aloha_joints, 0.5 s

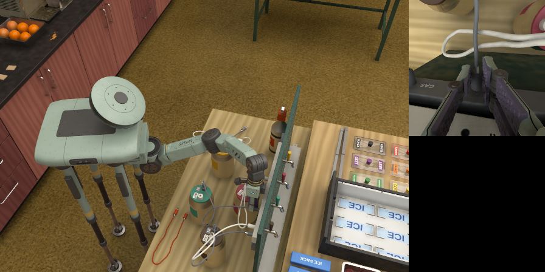R joints 1 115 73 59 69 108 132, 695 -359 326, -4 -18 -98, 35 92 -19, 16. Torso joints 538. Base. Camera 510 -1275 1822, 0 67 -75, 100 -4 -4
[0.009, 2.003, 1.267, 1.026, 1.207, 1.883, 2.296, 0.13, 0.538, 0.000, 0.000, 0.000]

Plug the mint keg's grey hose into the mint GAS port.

[0.038, 2.003, 1.287, 0.967, 1.242, 1.861, 2.339, 0.00, 0.539, 0.000, 0.000, 0.000]
